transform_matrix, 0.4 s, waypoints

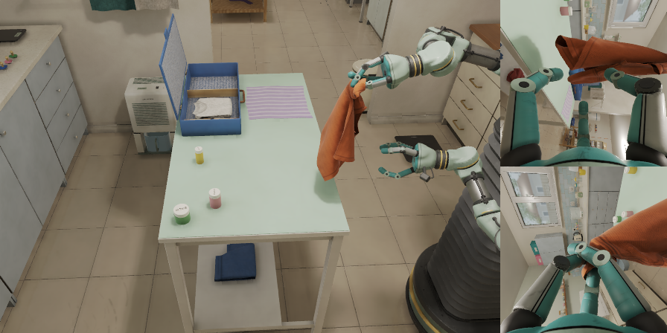R 732 -40 1290, 97 0 -26, -23 50 -84, 21, tips 0 11 140, 1 -19 140, 25 7 133. L 592 -16 1030, 96 -27 -10, 22 46 86, 70, tips 0 43 146, 37 -22 147, -37 -22 147. Base. Camera 1054 952 1855, -2 -75 -66, -100 4 -1
right matrix: -0.125 -0.227 0.966 0.732 -0.866 0.500 0.005 -0.040 -0.484 -0.836 -0.259 1.290; gripper: 0.021; thumb: 0.000 0.011 0.140; index: 0.001 -0.019 0.140; middle: 0.025 0.007 0.133
left matrix: 0.185 0.223 0.957 0.592 0.846 0.460 -0.271 -0.016 -0.501 0.859 -0.104 1.030; gripper: 0.070; thumb: 0.000 0.043 0.146; index: 0.037 -0.022 0.147; middle: -0.037 -0.022 0.147
base: 0.000 0.000 0.000

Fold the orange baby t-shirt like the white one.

right matrix: -0.126 -0.227 0.966 0.732 -0.866 0.500 0.005 -0.040 -0.484 -0.836 -0.259 1.291; gripper: 0.022; thumb: 0.000 0.015 0.137; index: -0.019 -0.011 0.131; middle: 0.018 -0.010 0.132
left matrix: 0.185 0.223 0.957 0.593 0.846 0.460 -0.271 -0.016 -0.501 0.859 -0.104 1.030; index: 0.037 -0.021 0.147; middle: -0.038 -0.022 0.146
